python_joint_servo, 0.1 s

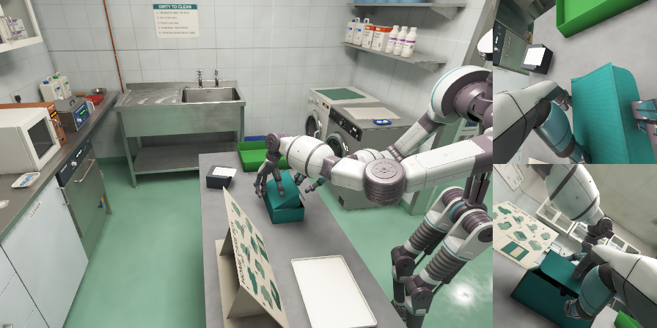R joints 16 29 -34 118 -20 -35 48, 648 -48 108, 68 21 -70, 67 21 71, 51, tips 21 22 153, 30 93 155, 6 93 154. L joints 78 13 -75 63 58 -82 -1, 797 10 96, -21 47 -86, -66 58 48, 106, tips 22 4 154, 29 -122 154, 6 -121 154. Torso joints 563. Base. Camera 823 1061 843, 7 -87 -50, -100 -9 1
right.servo_j([0.285, 0.503, -0.600, 2.051, -0.355, -0.605, 0.842])
right.gripper.move(0.051)
right.move_thumb(0.021, 0.022, 0.153)
right.move_index(0.030, 0.093, 0.155)
right.move_middle(0.006, 0.093, 0.154)
left.servo_j([1.364, 0.232, -1.311, 1.094, 1.005, -1.424, -0.010])
left.gripper.move(0.106)
left.move_thumb(0.022, 0.004, 0.154)
left.move_index(0.029, -0.122, 0.154)
left.move_middle(0.006, -0.121, 0.154)
torso.move(0.563)
base.move(0.000, 0.000, 0.000)

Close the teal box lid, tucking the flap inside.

right.servo_j([0.292, 0.491, -0.601, 2.025, -0.358, -0.591, 0.842])
right.gripper.move(0.053)
right.move_thumb(0.021, 0.021, 0.153)
right.move_index(0.030, 0.095, 0.155)
right.move_middle(0.005, 0.095, 0.155)
left.servo_j([1.358, 0.243, -1.306, 1.112, 1.001, -1.414, 0.007])
left.gripper.move(0.105)
left.move_thumb(0.022, 0.005, 0.154)
left.move_index(0.030, -0.121, 0.154)
